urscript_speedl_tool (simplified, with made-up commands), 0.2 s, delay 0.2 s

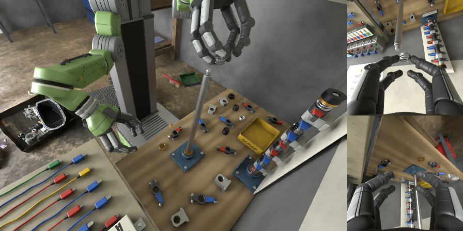R -104 436 273, 66 74 -13, 19 0 98, 48, tips 19 -32 147, 18 32 146, -18 32 147, -18 -32 146. L 105 144 290, 24 75 -62, 93 0 36, 20, tips 18 18 147, 18 -19 147, -18 -12 145, -18 13 145. Base. Camera 1285, 4 75 66, 100 -5 0

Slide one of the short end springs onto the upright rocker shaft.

right: speedl(in_tool([0.000, 0.000, 0.000, 0.00, 0.00, 0.00]), a=5)
right: rq_move(157)
right: set_thumb([0.000, 0.000, 0.000])
right: set_index([0.000, 0.000, 0.000])
right: set_middle([0.000, 0.000, 0.000])
right: set_ring([0.000, 0.000, 0.000])
left: speedl(in_tool([0.000, -0.002, 0.000, 0.00, 0.00, -0.02]), a=5)
left: rq_move(245)
left: set_thumb([0.000, 0.000, 0.000])
left: set_index([0.000, 0.000, 0.000])
left: set_middle([0.000, 0.000, 0.000])
left: set_ring([0.000, 0.000, 0.000])
set_base([0.000, 0.000, 0.00])
